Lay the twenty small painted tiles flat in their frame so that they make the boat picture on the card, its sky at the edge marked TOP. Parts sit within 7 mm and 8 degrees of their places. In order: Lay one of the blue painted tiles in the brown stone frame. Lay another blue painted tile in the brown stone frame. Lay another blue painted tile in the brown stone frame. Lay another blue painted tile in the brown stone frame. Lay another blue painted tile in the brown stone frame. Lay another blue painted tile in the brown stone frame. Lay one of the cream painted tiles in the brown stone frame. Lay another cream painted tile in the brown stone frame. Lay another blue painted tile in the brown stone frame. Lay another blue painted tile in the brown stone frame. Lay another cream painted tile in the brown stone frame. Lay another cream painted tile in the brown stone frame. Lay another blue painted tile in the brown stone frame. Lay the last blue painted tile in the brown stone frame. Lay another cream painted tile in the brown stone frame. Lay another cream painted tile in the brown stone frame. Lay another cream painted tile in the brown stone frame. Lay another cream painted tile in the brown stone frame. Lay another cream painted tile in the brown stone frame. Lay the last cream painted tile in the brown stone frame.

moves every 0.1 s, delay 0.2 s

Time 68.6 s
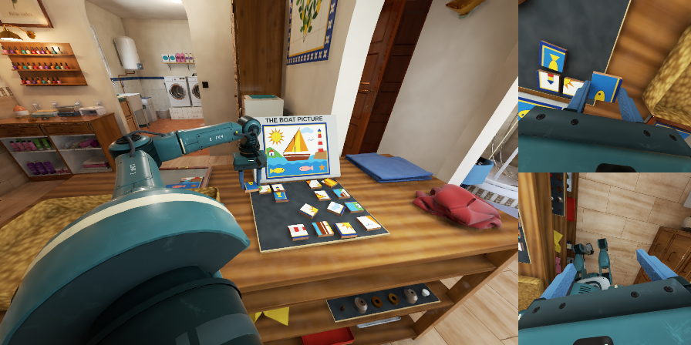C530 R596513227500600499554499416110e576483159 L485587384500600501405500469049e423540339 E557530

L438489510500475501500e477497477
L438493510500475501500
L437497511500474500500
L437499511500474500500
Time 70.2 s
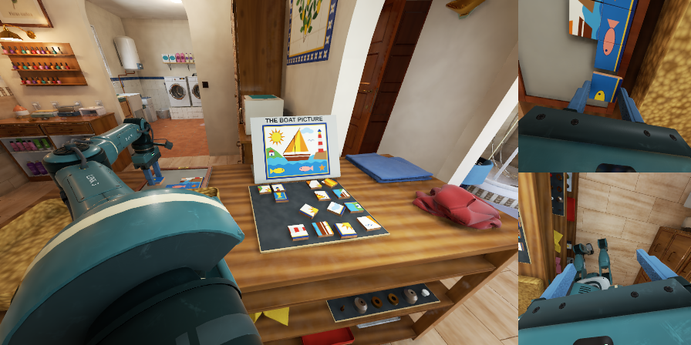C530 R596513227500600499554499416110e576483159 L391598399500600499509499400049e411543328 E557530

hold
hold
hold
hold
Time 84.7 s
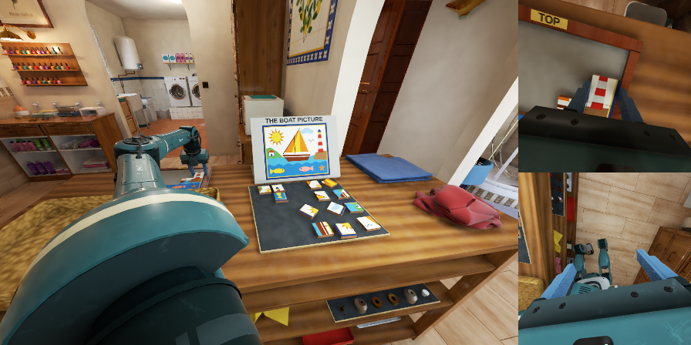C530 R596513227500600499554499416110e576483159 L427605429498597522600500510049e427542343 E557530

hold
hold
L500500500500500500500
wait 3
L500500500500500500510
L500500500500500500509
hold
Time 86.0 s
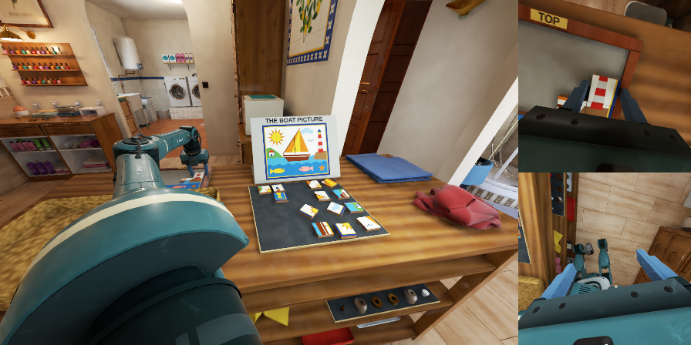C530 R596513227500600499554499416110e576483159 L427605429498597522600500510058e427542342 E557530

L516481493500508500500
L528479487501515500500
L543485481501523500500
L553492476501529500500
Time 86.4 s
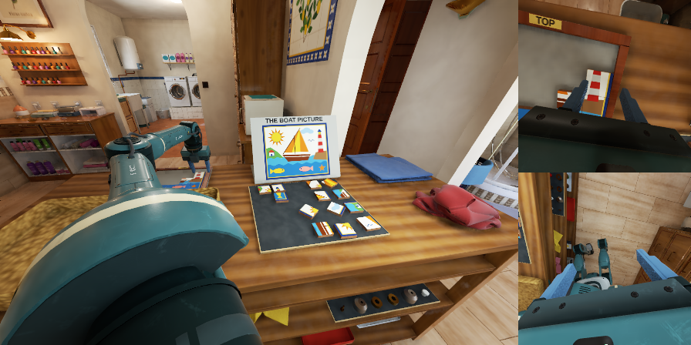C530 R596513227500600499554499416110e576483159 L434598426501597523600500498058e423541339 E557530

L559497474501531500500
L560499473501532499500
L561500472500532499500
L560500472500532499500e504505505
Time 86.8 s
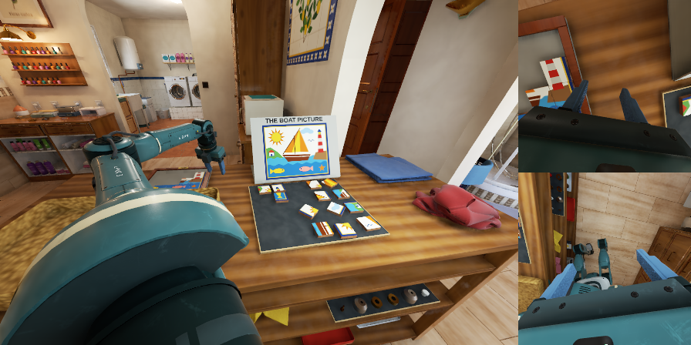C530 R596513227500600499554499416110e576483159 L457596416510597522590501456058e419539336 E557530

L560500472500532499500
L560500472500532499500
L560501471500532499500
L560500471500532498500
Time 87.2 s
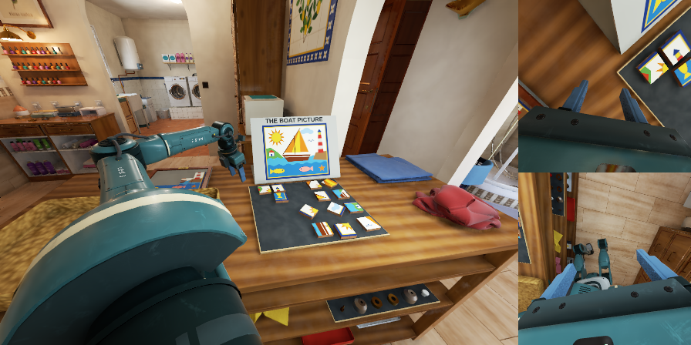C530 R596513227500600499554499416110e576483159 L483596404520597516560500420058e422541339 E557530

L559500471500531498500
L559500471500532498500
L559500471499532499500
L559500471499532499500
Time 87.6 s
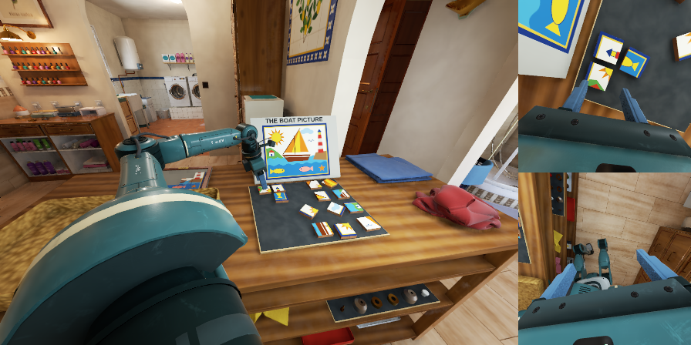C530 R596513227500600499554499416110e576483159 L508596391527596505518500402058e432543345 E557530

L558500471500532498500
L558500470500532498500
L557500471499531498500e548503514
L557499471499531498500e553503511
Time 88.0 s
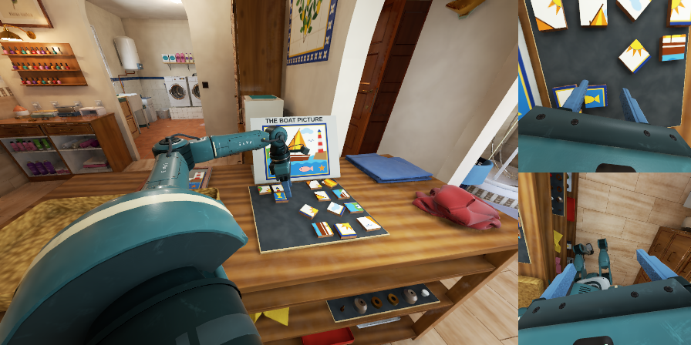C530 R596513227500600499554499416110e576483159 L532596379527596491471500404058e449546353 E557530

L557499471499531499500e558505507
L557500470499531499500e562504503
L556501470499531499500
L555500471499532498500
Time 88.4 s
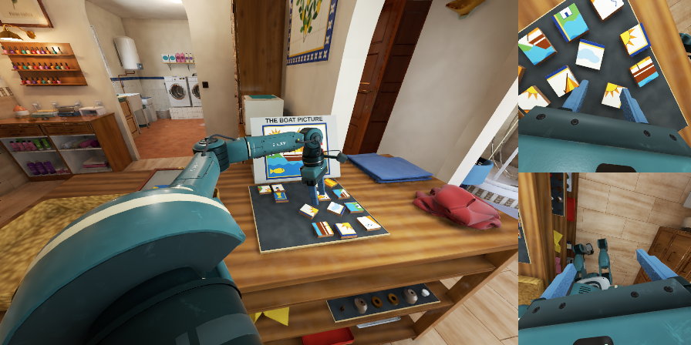C530 R596513227500600499554499416110e576483159 L557595366522595478431499427058e474547356 E557530

L555500471499532498500
L551502473499529499500
L543505477499524499500
L532509484499518499500
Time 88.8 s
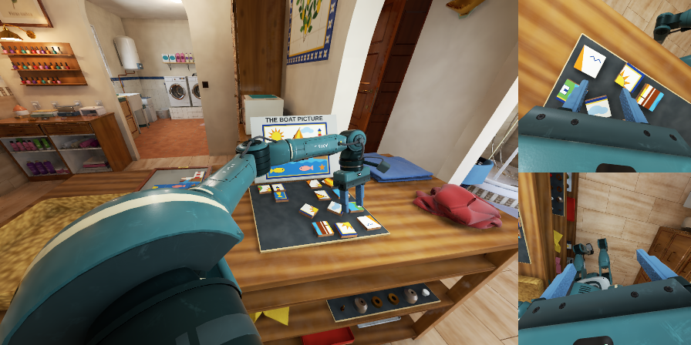C530 R596512227500600499554499416110e576483159 L579595355511595469406499465058e502547350 E557530

L517511492500510499500
L507510497
L502506500
L500502500500500500500
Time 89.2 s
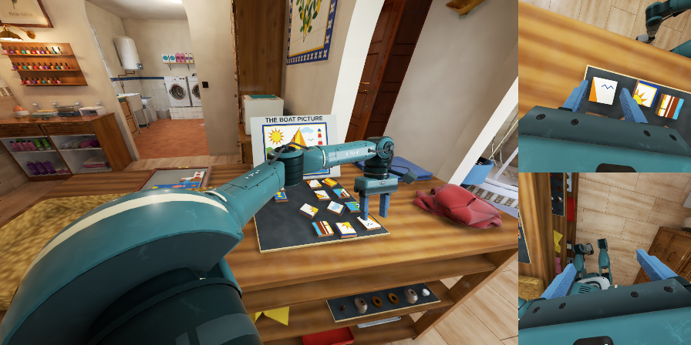C530 R596513227500600499554499416110e576483159 L588598350506594467402500482058e515548343 E557530

hold
hold
L500500500
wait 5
L499500500
hold
hold
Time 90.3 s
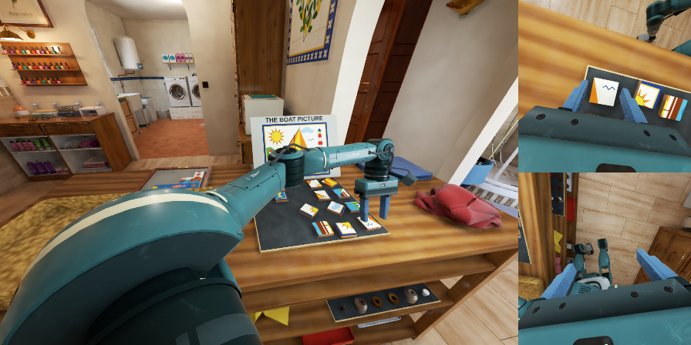C530 R596513227500600499554499416110e576483159 L588599350506594467402500482058e515548343 E557530

hold
L500502500
L499504501501500500500
L498508503502500500500
L498510504502499500500
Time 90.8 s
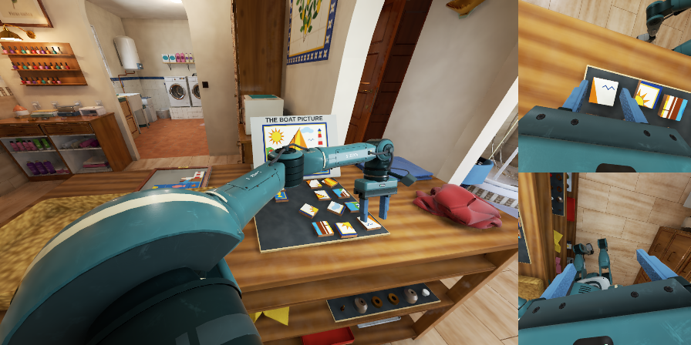C530 R596513227500600499554499416110e576483159 L588600350506594468402500482058e514549343 E557530

L499509502
L500506501
hold
L500501500
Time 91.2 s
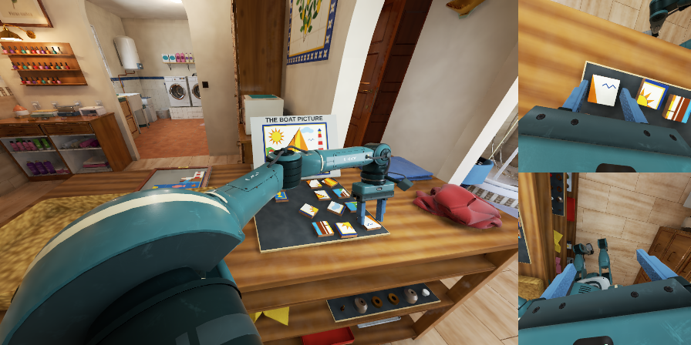C530 R596513227500600499554499416110e576483159 L588603351506595470402500481058e513550343 E557530

hold
L500500500500500500487
hold
hold
hold
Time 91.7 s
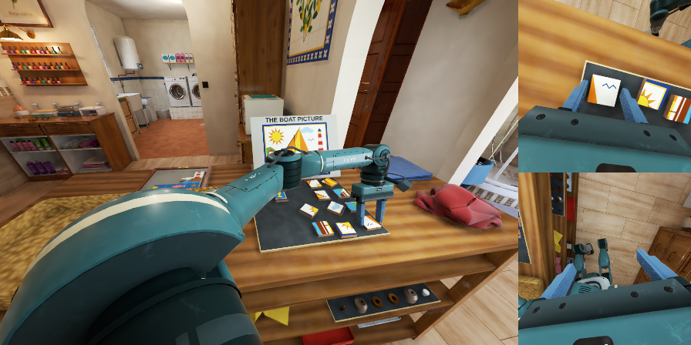C530 R596513227500600499554499416110e576483159 L588604352506595470402500481051e514550343 E557530

hold
L500500500500500500494
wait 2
L500494500
L498488500
L489481504500495500500
L478479510500489500500
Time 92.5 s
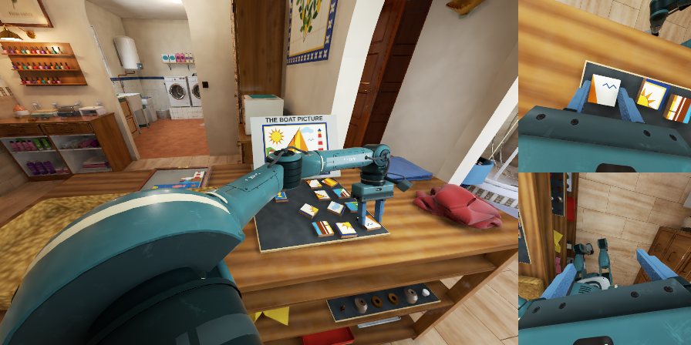C530 R596513227500600499554499416110e576483159 L588602351506595470402500481049e513549343 E557530

L464482518500481500500
L453489523500475501500
L446495526500471501500
L444499526500471500500
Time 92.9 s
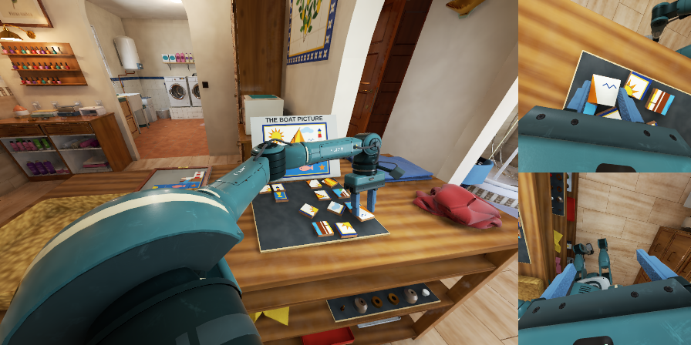C530 R596513227500600499554499416110e576483159 L576595356512595472408500462049e494547353 E557530

L443500526500471500500
L444500526500471500500
L443500526499470500500
L443500527499470500500e441491490
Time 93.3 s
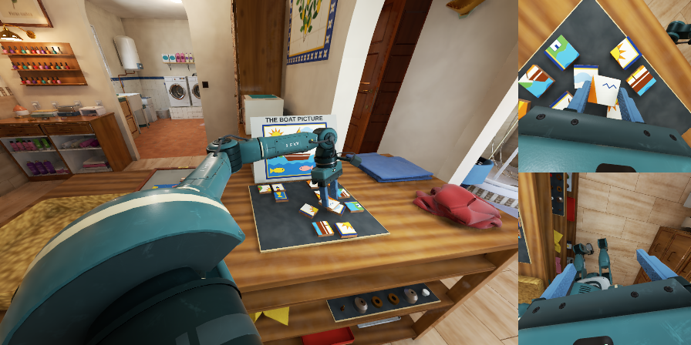C530 R596513227500600499554499416110e576483159 L553594367523595479432501427049e465547356 E557530

L443499527500471500500
L443499527500471500500
L443500526500471501500
L442500527500471501500
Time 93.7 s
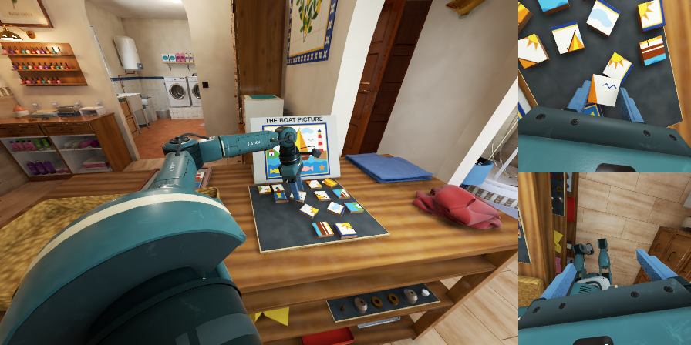C530 R596513227500600499554499416110e576483159 L528595378531595491470500405049e442544350 E557530

L441500527500471500500
L441500527500471500500
L441500527500470501500
L441500527501470501500
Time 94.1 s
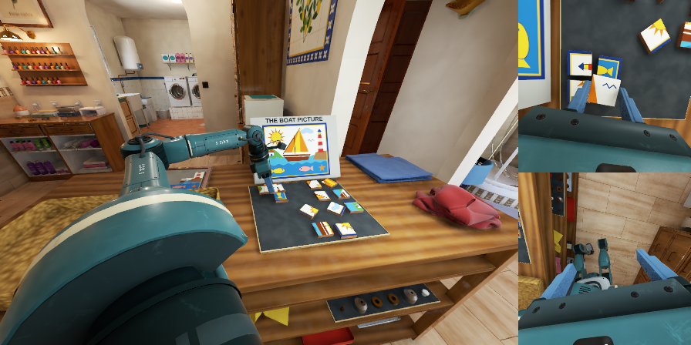C530 R596513227500600499554499416110e576483159 L504595390532595504512500401049e425541341 E557530

L441500526501470500500e478497481
L440500526500470500500
L441499527500471500500
L440500526500471500500
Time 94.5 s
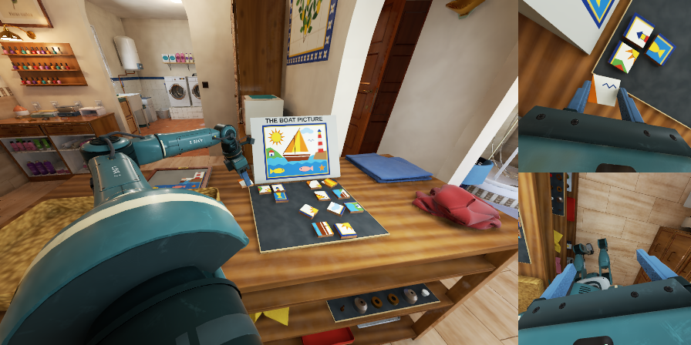C530 R596514227500600499554499416110e576483159 L479595401527595517554500416049e416540333 E557530

L441500526501471500500
L440500525501470500500
L440500525501470501500
L440500525500470501500e503502504
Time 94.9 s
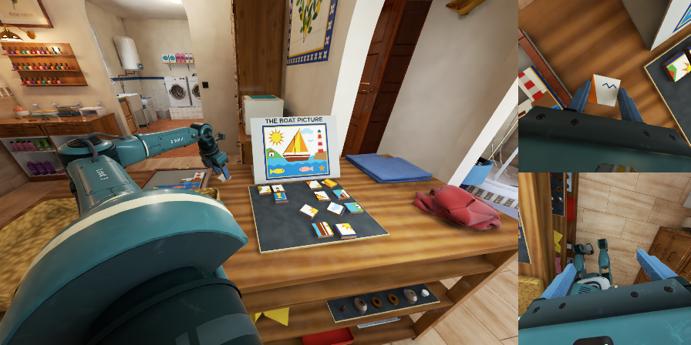C530 R596514227500600499554499416110e576483159 L454596412518595527584500446049e413538329 E557530

L441500525500471500500e506506507
L444501524500472500500
L452505519500477500500
L463510515501482501500
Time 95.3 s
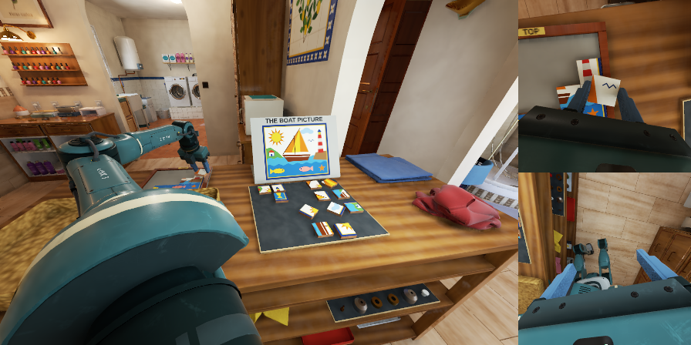C530 R596513227500600499554499416110e576483159 L428595422505595532599500486049e415539332 E557530

L479512509501489501500
L491511505
L498507502500499500500
hold
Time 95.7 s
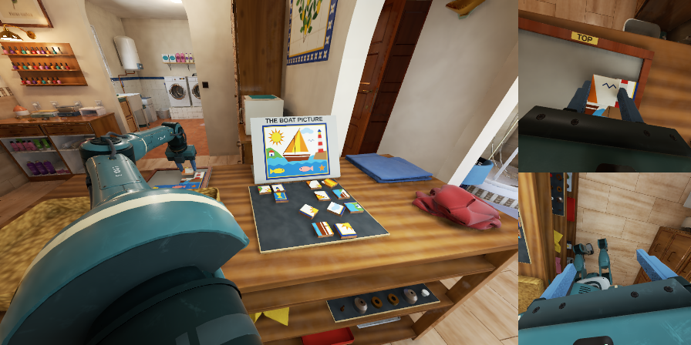C530 R596513227500600499554499416110e576483159 L414599428497594533600500509049e419540336 E557530

hold
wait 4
L500501499
L500503499
L500506499
